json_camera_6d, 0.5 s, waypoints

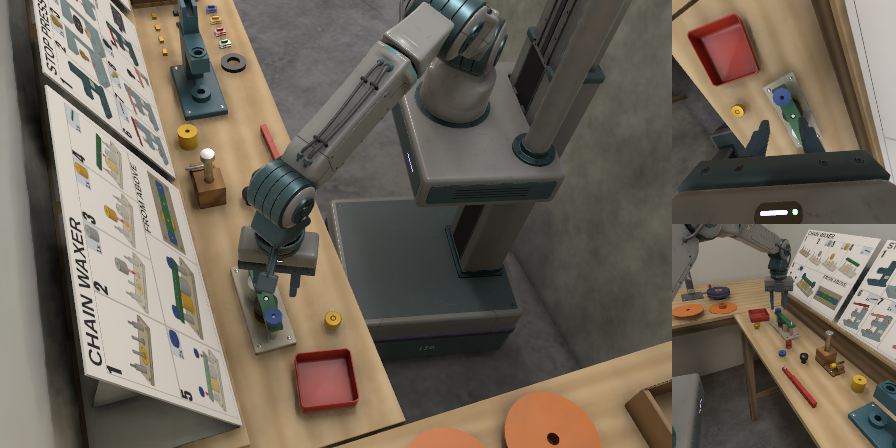R -92 96 1035, -10 60 79, -99 -10 -5, 41. Camera 996, 10 -60 -79
{"arm": {"position": [-0.092, 0.096, 1.035], "rotation": [-0.049, 0.791, -0.609, -0.994, -0.100, -0.050], "gripper": 0.041}}

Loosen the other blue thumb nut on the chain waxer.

{"arm": {"position": [-0.097, 0.142, 1.038], "rotation": [-0.578, 0.611, -0.540, -0.810, -0.508, 0.293], "gripper": 0.041}}
